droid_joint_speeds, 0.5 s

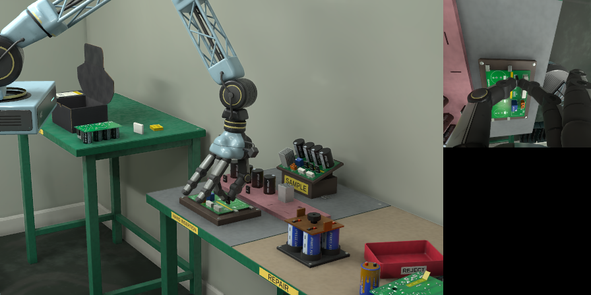R joints -9 51 -25 103 25 37 121, 682 -130 74, -10 -6 -99, -87 -48 12, 1, tips 0 -13 176, 30 109 169, 0 12 178, -30 116 165. Torso joints 592. Base. Camera 536 -2034 748, 6 96 -27, 100 -7 0

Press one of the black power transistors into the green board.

[0.02, 0.00, 0.02, 0.01, 0.02, -0.01, -0.01, 1.00, 0.000, 0.000, 0.000, 0.000, 0.000, 0.000, 0.000, 0.000, 0.000, 0.000, 0.000, 0.000, 0.000, 0.000, 0.000, 0.000]
